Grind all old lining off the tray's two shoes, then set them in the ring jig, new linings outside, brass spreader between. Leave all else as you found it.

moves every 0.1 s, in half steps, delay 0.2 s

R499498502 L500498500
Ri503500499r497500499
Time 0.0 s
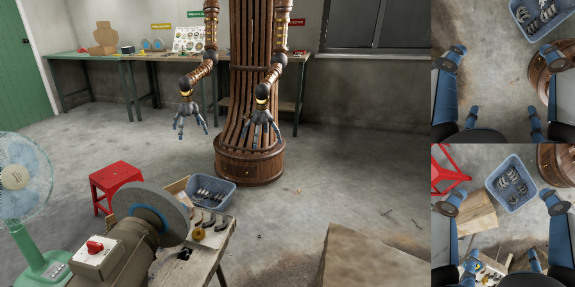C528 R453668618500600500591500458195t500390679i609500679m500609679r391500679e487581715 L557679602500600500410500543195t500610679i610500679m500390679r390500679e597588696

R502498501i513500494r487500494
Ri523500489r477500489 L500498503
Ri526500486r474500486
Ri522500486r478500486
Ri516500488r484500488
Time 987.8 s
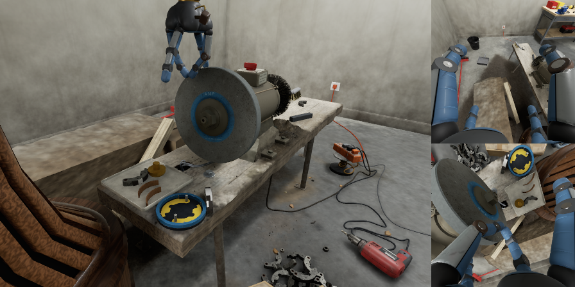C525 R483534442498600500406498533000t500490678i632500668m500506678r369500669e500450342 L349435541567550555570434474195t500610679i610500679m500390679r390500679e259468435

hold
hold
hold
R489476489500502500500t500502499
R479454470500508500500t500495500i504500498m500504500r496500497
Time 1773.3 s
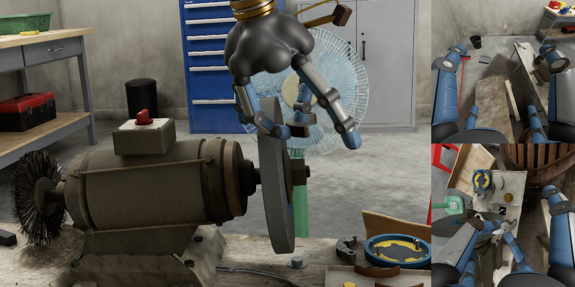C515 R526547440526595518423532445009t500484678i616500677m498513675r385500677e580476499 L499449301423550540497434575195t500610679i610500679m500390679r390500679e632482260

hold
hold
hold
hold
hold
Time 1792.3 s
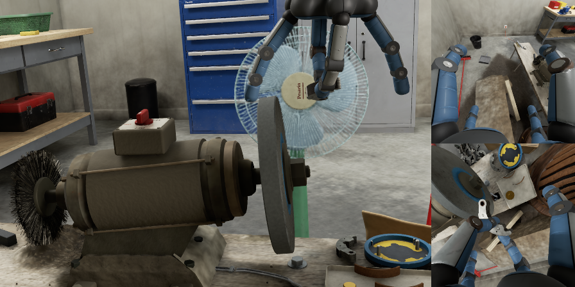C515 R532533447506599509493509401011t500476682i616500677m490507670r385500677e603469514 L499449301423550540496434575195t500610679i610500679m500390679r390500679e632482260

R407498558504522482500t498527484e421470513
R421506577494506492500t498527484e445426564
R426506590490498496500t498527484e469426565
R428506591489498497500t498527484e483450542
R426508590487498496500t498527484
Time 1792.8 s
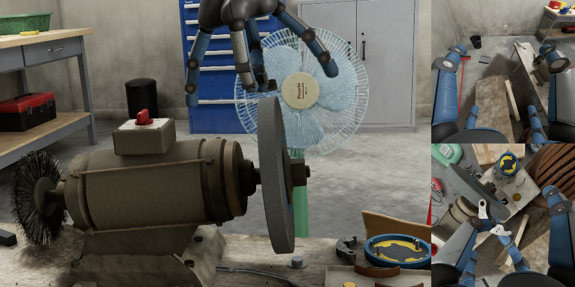C515 R512533463521598506482510402011t500476682i616500677m490507670r385500677e582462516 L499449301423550540497434575195t500610679i610500679m500390679r390500679e632482260

R429510587487498496500t498527484e485482510
R438516577491498497500t498527484m514482488e484490502
R452524559493500499500t498527484e483492500
R471532533497500500500t498527484e491498497
R486534509t498527484
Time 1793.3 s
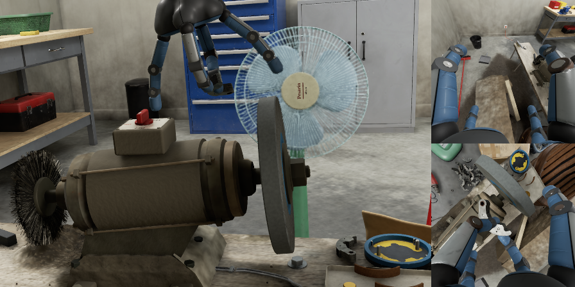C515 R494538486526596495483499401011t500476682i616500677m490507670r385500677e574457517 L499449301423550540496434575195t500610679i610500679m500390679r390500679e632482260

R486524492t498527484
R476508488t498527484
R469502492t498527484
R466502498t498527484
R466502507t498527484
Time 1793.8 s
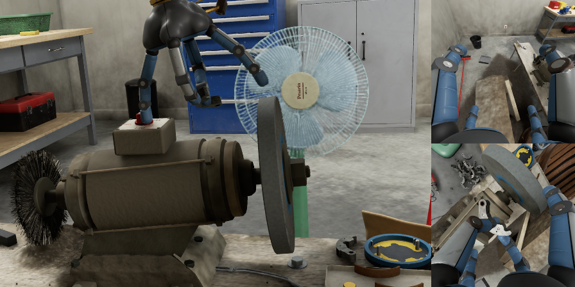C515 R489542485526597495483500401011t500476682i616500677m490507670r395499681e569457515 L500449301423550540497434575195t500610679i610500679m500390679r390500679e632482260

R468502514t498527484 L497504497
R475498518t498527484
R485490516t498527484
R493472513t498527484
R500460511t498527484
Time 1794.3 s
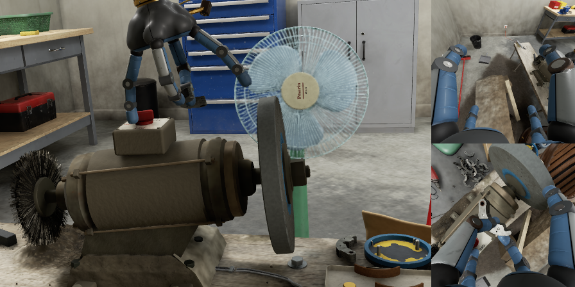C515 R483541488525597495484500401011t500476682i616500677m490507670r387501678e564454514 L499449301423550540496434575195t500610679i610500679m500390679r390500679e632482260

R511474532t498527484
R517494552t498527484
R512504539t498527484
R505502513t498527484
Rt498527484
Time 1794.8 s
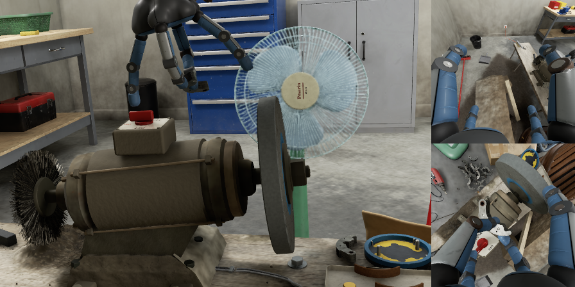C515 R486536498525597495483500401011t500476682i616500677m490507670r385500677e568451519 L500449301423550540497434575195t500610679i610500679m500390679r390500679e632482260

R498500496t498527484
Rt498527484
Rt498527484
Rt498527484
Rt498527485
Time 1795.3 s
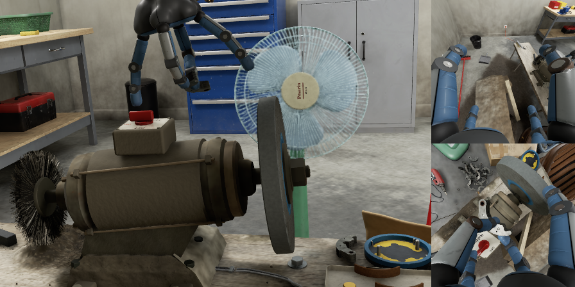C515 R486536497525597496484500401011t500476682i616500677m490507670r385500677e568451519 L499449301423550540497434575195t500610679i610500679m500390679r390500679e632482260

Rt498527485
Rt498527485m515482488
Rt498527484
Rt498527484
Rt498527485
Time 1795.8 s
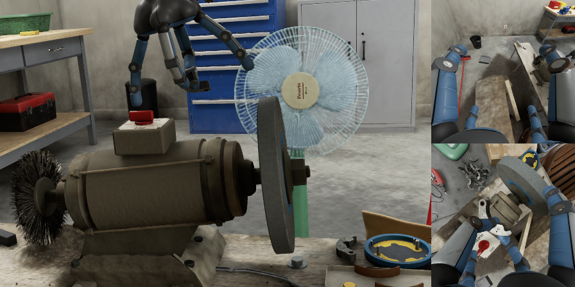C515 R486536497525597496483500401011t500476682i616500677m490507670r385500677e568451519 L499449301423550540497434575195t500610679i610500679m500390679r390500679e632482260

Rt498527485
Rt498527485
R499514499t498527485
R499530499t498527485
R494532492t498527485
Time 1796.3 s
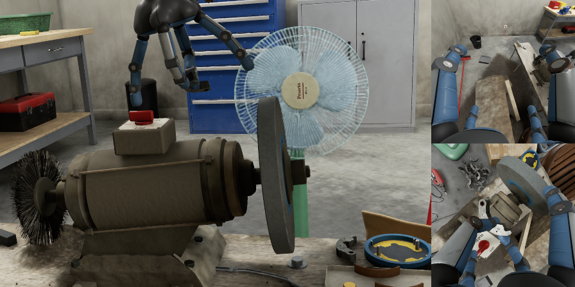C515 R486537498525597496483500401011t500476682i616500677m490507670r385500677e568452519 L499449301423550540497434575195t500610679i610500679m500390679r390500679e632482260

R490522488t498527485m514482488
R485510481t498527485
R484502476t498527485
R488500472t498527485
R492502468t498527485
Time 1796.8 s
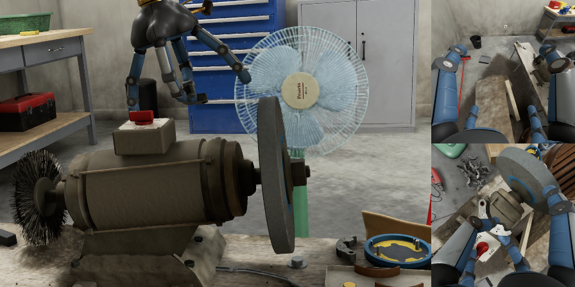C515 R484542495525597496483500402011t500476682i616500677m490507670r387495678e565453516 L499449301423550540497434575195t500610679i610500679m500390679r390500679e632482260

R498502465t498527485
R503500462t498527485
R508498466t498527485
R508492474t498527485
R505474489t498527485
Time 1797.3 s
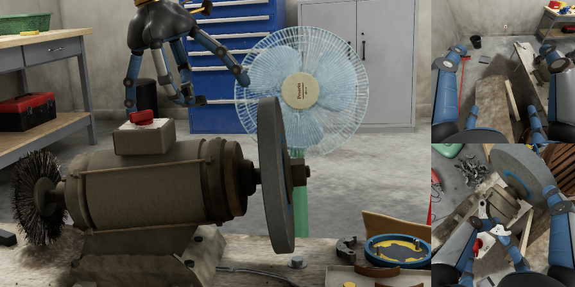C515 R484542488525597496481500402011t500476682i616500677m490507670r383495676e565454514 L499449301423550540497434575195t500610679i610500679m500390679r390500679e632482260

R499456499t498527485
R496462502t498527485
Rt498527485
Rt498527485
R499502499t498527485
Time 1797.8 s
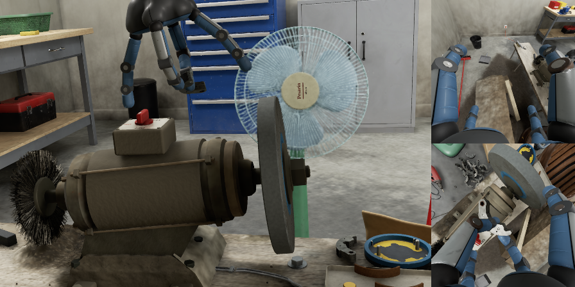C515 R484534487525597496483500401011t500476682i616500677m490507670r385500677e565452516 L500449301423550540497434575195t500610679i610500679m500390679r390500679e632482260

Rt498527485
R499500499t498527485
Rt498527485
R500500500t498527485
Rt498527485
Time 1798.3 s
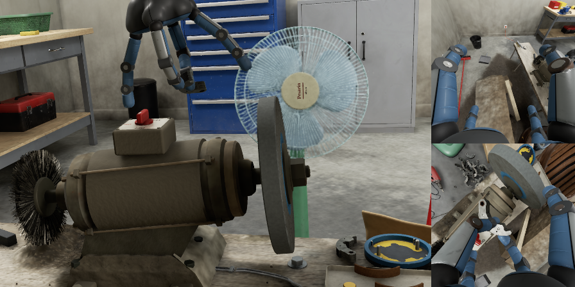C515 R484534487525597496484500401011t500476682i616500677m490507670r385500677e565452516 L499449301423550540497434575195t500610679i610500679m500390679r390500679e632482260

Rt498527485
Rt498527485
Rt498527485
Rt498527485
R498500496t498527485e507508498
